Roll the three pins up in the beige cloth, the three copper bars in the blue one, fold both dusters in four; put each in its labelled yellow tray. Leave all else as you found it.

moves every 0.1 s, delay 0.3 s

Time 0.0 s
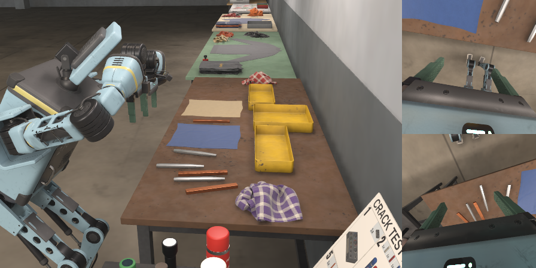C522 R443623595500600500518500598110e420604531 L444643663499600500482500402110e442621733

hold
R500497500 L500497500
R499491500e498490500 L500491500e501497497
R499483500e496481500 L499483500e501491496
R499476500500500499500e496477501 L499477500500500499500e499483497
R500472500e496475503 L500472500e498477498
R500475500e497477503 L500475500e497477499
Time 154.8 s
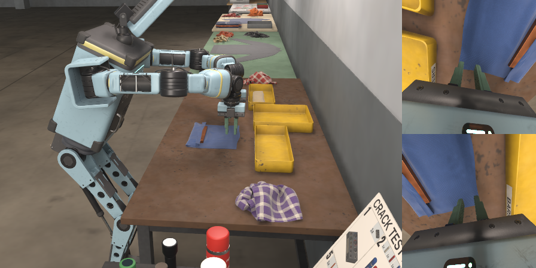C522 R527666660500600500599500486024e474598608 L532667707500600500400500509025e494611774

R456504510 L455504501500501501500
R457505510500499500500e494494490 L455506501500501501500
R460508509 L459509501500501501500
R472513506500499501500 L472514500
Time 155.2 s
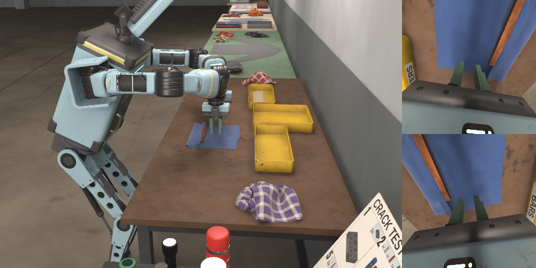C522 R510668664500600500599499487024e471596601 L515669707501600500401501511025e493611781

R486517503 L486517500
R496512501 L495512500
R499504501
hold
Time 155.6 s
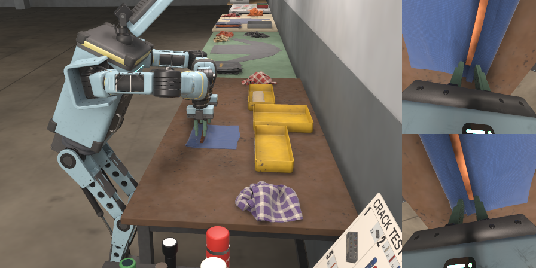C522 R496672667501600500599499488024e469596598 L500673707500600500401500512025e492615785

hold
hold
L501501500
R500501500
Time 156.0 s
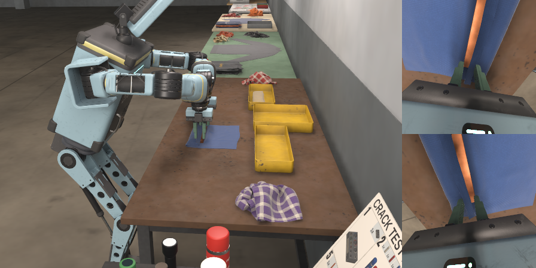C522 R495674668500600500599500488024e470597599 L499675707500600500401500512025e491616785

L500502500
R500501500
R500501500
L500501500
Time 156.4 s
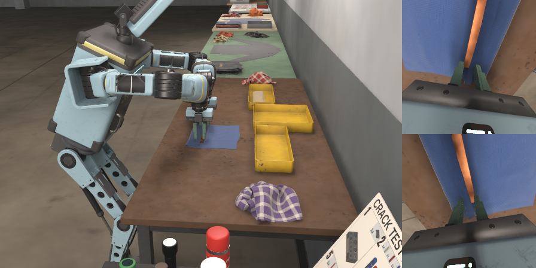C522 R496674668500600500599500488024e470598599 L500675707500600500401500512025e491616785

R500501500
R500501500 L500501500
R500501500 L500501500
R500501500
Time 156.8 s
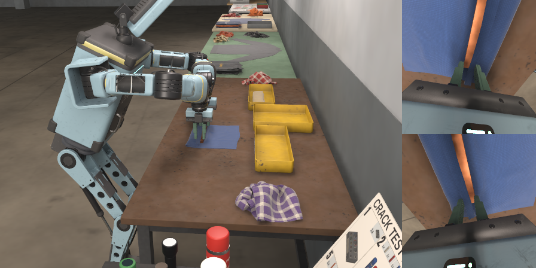C522 R496675668500600500599500488024e470598599 L500676707500600500401500512025e491617785

L500501500
hold
hold
hold
R501501500 L501500500
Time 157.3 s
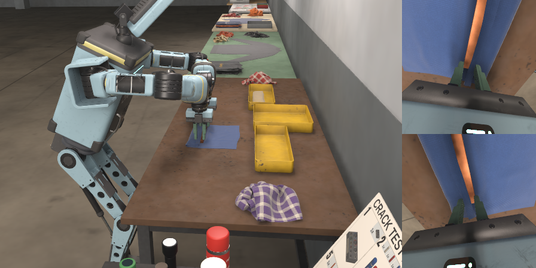C522 R496675668500600500599500488024e470598599 L500676707500600500401500512025e491617785

R503501499 L503501500
R505501499 L505501500
R505501499 L505501499
R505501500 L505501499
R506501499 L505501500
R506501499 L506501500
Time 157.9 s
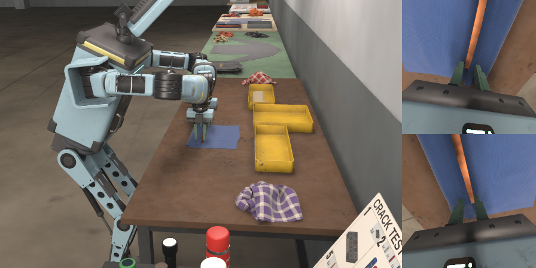C522 R497675667500600500599500488025e470598599 L501677707500600500401500512025e491617784

R506501499 L506501499
R506501499 L506501499
R505501499 L506501500
R505501499 L506501500
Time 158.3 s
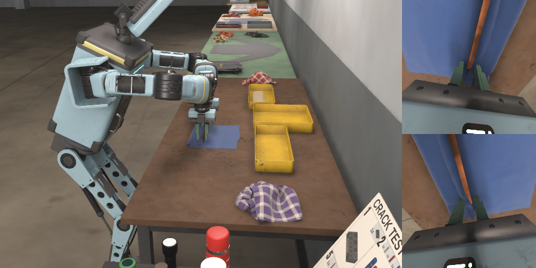C522 R499675667500600500599500488025e470599599 L503677707499600500401499512026e491617784

R506501499 L505501499
R506501499 L505501499
R505501499 L506501499
R505501499 L506501500
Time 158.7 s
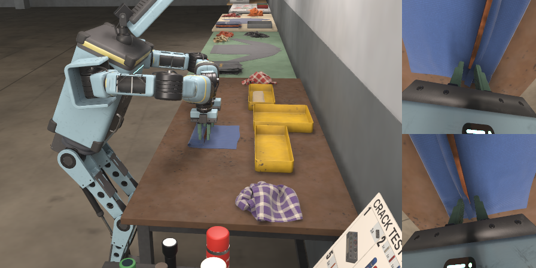C522 R501675667500600500599500488025e470599600 L505677707499600500401499512025e491617783

R506501499 L505501500
R506501500 L505501500
R505501500 L506501499
R505501499 L506501499
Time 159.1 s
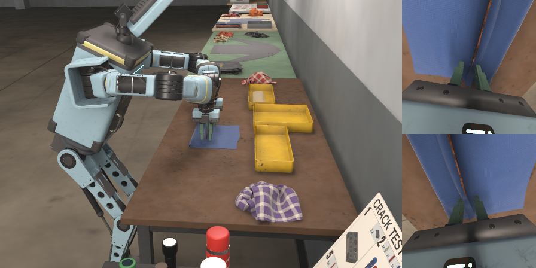C522 R503675667500600500599500488025e471599600 L507677706499600500401499512026e492617783

R506501499 L506501500
L505501500
R502501500
hold
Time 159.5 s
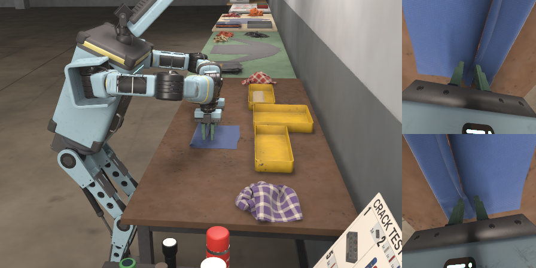C522 R505675666500600500599500488025e471599601 L509677706499600500401499512025e492617782

hold
R503491499 L502490500500500499500
R507482498 L506481501
R522480494501501499500 L521480501
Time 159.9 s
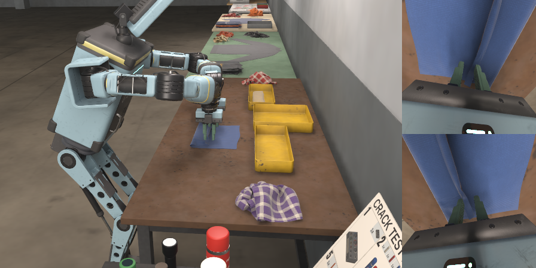C522 R506675666500600500599500488025e471600601 L510677706499600500401499512025e492617782

R536486489 L537486501500499500500
R545495487500502500500 L546495501500498500500
R545503487 L547502501
R534510491 L536510501
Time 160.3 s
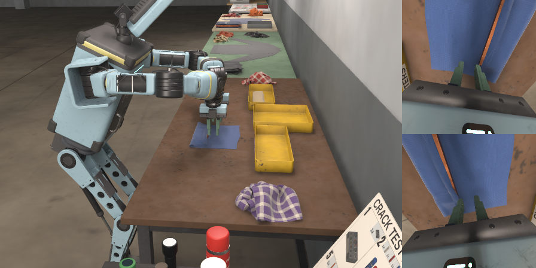C522 R512668664501600500599500487024e471597601 L516670707500600500401500512025e492614781

R519514495 L522514500
R508511498 L509511500
hold
hold
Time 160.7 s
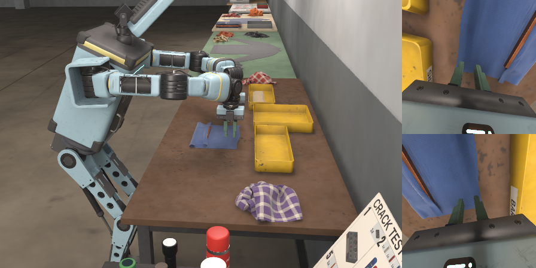C522 R528670660500600500599501486024e474600607 L533672707500600500400500510025e494614775

L500500500
R500501500 L501502500
R500509500 L501509499500499500500e500501498
R500517500 L501516499e501503496
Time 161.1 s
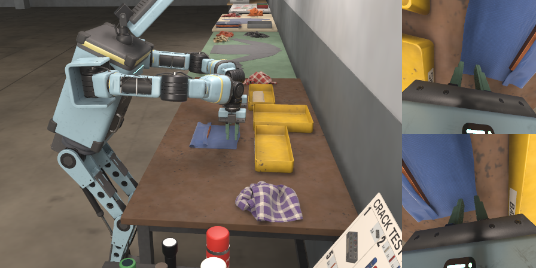C522 R530672660500600500599500486024e474602608 L535674707501600500401501510025e494615773

R500513500500501500500 L501512499500499501500e500505497
hold
hold
hold
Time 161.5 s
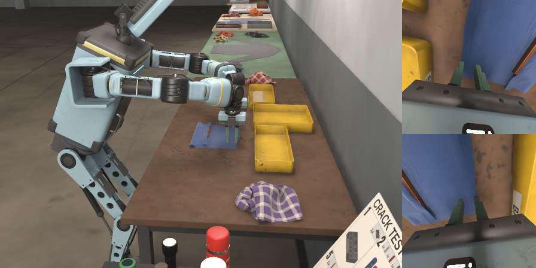C522 R530677660500600500599500486024e475604609 L535678707500600500400500509025e494616772

R500501500 L500501500
R500502500 L500503500
R500503500 L500504500
R500503500 L500503500
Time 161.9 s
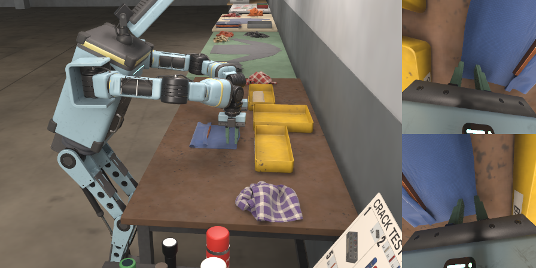C522 R530677660500600500599500485024e475605609 L535678707500600500400500509025e494617772

R500503500 L500503500
R500503500 L500504500
R500504500 L500504501
L500504501
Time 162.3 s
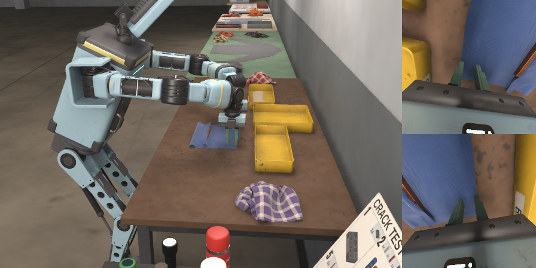C522 R530678660500600500599500485024e475605609 L535679707500600500400500509025e494617772

hold
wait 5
R499504500500500500495 L499504501501500500495
R499504500500500500490 L499504501501500500490
R498504500 L499504501
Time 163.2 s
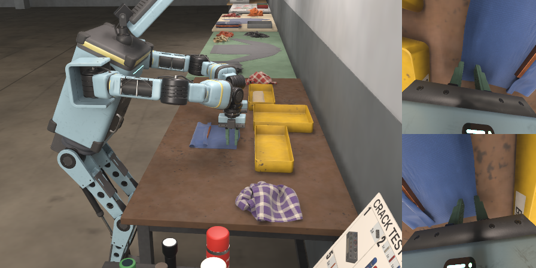C522 R530678660501600500599499485024e475606609 L535680707500600500400500509025e493618772

R498504500500500501497 L499504501500500501497
L498504501
R498504500500499501495 L498504501500500500495
R497504500 L497504501
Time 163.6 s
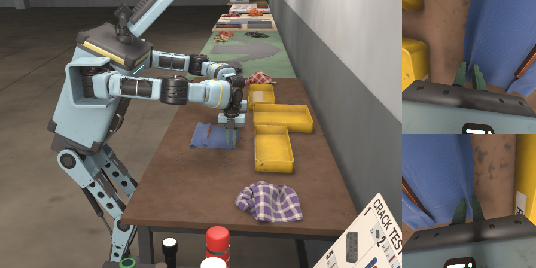C522 R529678660501600500599499485012e474605608 L535680707501600500400501509013e493618772

R497504499500500500503 L497504501
hold
hold
hold
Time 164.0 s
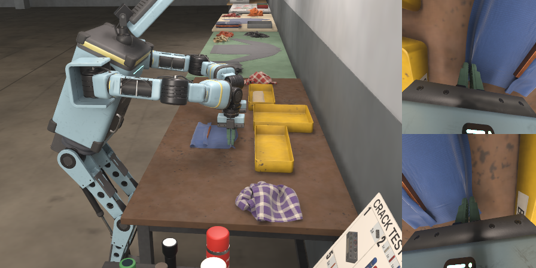C522 R529678660501600500599499486005e474605608 L534680707501600500400501509006e493618773

R499504500499500501495 L499504500500500501495
R498504500
L498504501
L498504501501500501500
hold
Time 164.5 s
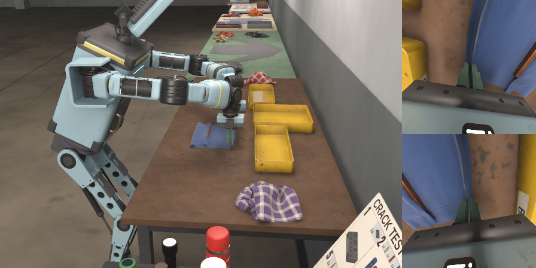C522 R528678660501600500599499485006e474605608 L534680707501600500400501509002e493618773

hold
hold
hold
hold
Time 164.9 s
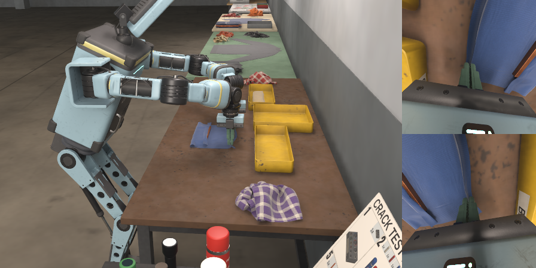C522 R528678660501600500599499485002e474605608 L534680707501600500400501509002e493618773

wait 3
R498498499500500500500 L498498501500500500500
R497491500500500499500 L497491501500500499500
R496482500500500498500 L496482501500500498500
R493476500500500497500 L493476501500500497500
R490474501499500497500 L490474501499500497500
R488476501499500497500 L488475501499500497500
R486478502500500497500 L486478502500500497500
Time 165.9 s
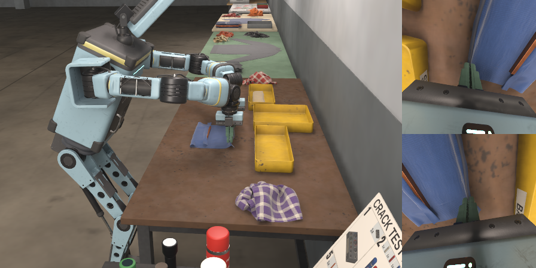C522 R527675660503600500599497485002e474603606 L533676707502600500400502509002e493616775

R484479502500500497500 L484480502500500497500e499487511
R481481502499500497500 L481481503500500497500
R479483502499500497500 L479483503500500497500
R477486503500500497500 L478487503500500497500
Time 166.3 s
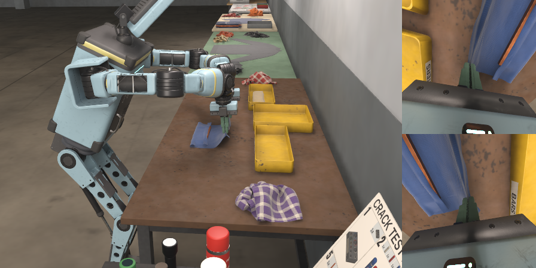C522 R522664661508600499599492485002e471596601 L527665708507600499401507509002e493611780

R476489503500500497500e492488491 L477489503500500497500
R475492503499500497500e493488493 L475492503500500497500
R475495503499500497500e494493493 L474495503499500497500
R474499503500500498500e495496494 L473499503499500497500
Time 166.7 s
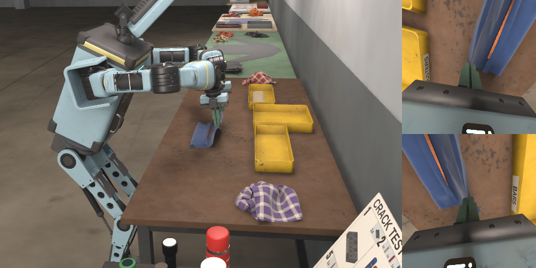C522 R513656662513599499598487485002e467591596 L519658709512599499401512509002e492607785

R474500504500500497500 L474500503500500497500
R474503503499500497500 L475503503500500497500
R474506503499500497500 L475507503500500497500
R475510503500500497500 L476510503500500496500
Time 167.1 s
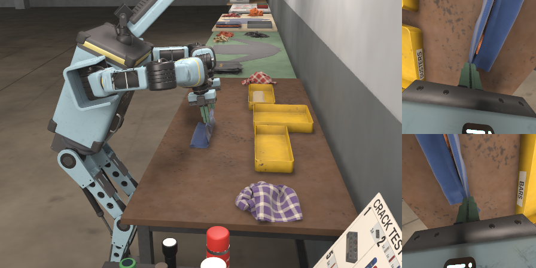C522 R502654663518598498597482485002e465588593 L507656710517598498402517508002e491606789

R477513503500500496500 L477513503500500496500
R479516503499500496500 L479516503500500496500
R480518503499500497500 L481518502499500497500e499508498
R482520502500500497500 L483521502499500497500e499511498
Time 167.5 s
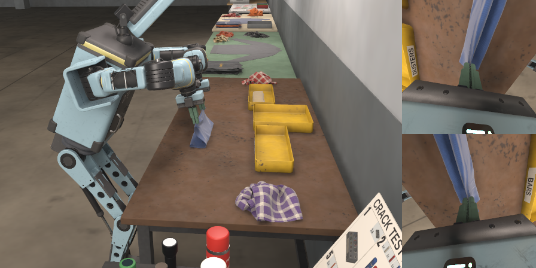C522 R491656664523597497596477485002e464587592 L497658711523597497403523508002e491608790

R486522501500500496500 L486523501500500496500e500513497
R489525501499499496500 L489525501500500496500e500515497
R492524501499500497500 L493524501499500496500e499515498
R495521501500500498500e505511506 L495521501
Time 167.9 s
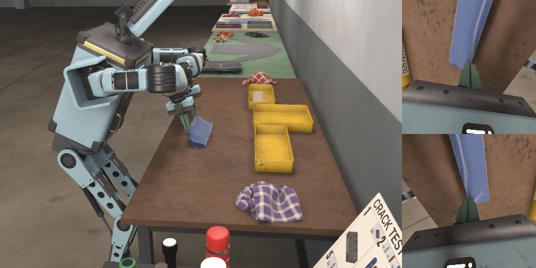C522 R483664665529596497595471485002e465591593 L488666712528596497404528508002e490612790

R497515500500500498500e503508504 L498515500500500498500
R498508500 L499508500
R499503500
hold
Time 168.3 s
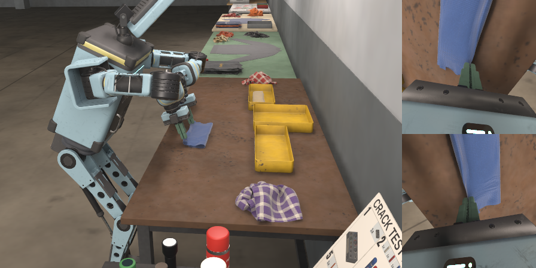C522 R479674666533594496593467486002e468597596 L485676713533594496406533508002e490618789

hold
R500500500500500500509 L500500500500500500509
hold
R500500500500500500509 L500500500500500500509
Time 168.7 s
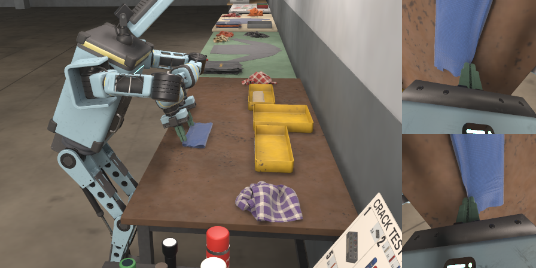C522 R479676666534594496593466486002e468599596 L484678713534594496406534508002e490619788

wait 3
R498499500 L499500500
R497499500 L497499501
R497499500 L496499501
R496499500 L496499500
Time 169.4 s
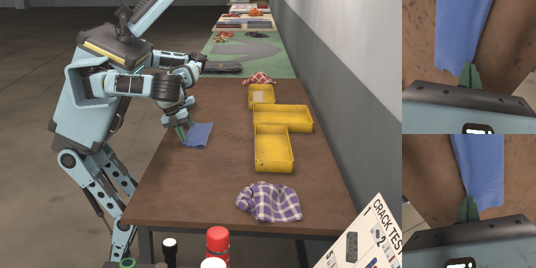C522 R479676666534594496593466486003e468599596 L484678713534594496406534508003e490619788

R496499500 L496499500
R496499500 L496499500
R496499501 L497500501
R496499501 L496500501
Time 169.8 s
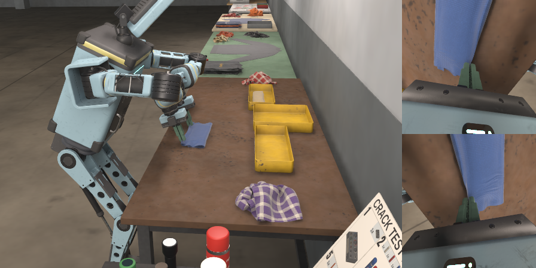C522 R477676666534594496593465486003e468599596 L483677713534594496406534508003e490619788

R496499500 L496499501
R496499500 L496499500
hold
hold
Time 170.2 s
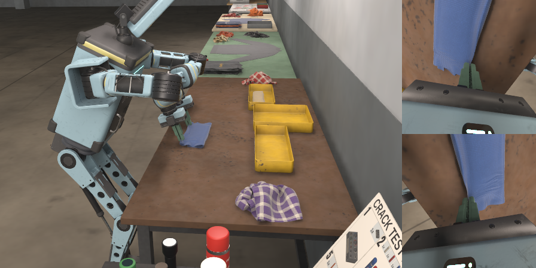C522 R476675666534594496593465486003e468599596 L482677713534594496406534508003e490619788

hold
R500500500500500500515 L500500500500500500515
hold
hold
hold
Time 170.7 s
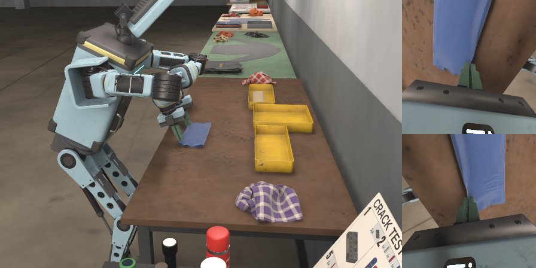C522 R475675666534594496593465486003e469599597 L481677713534594496406534508003e490619788

R500500500
hold
hold
hold
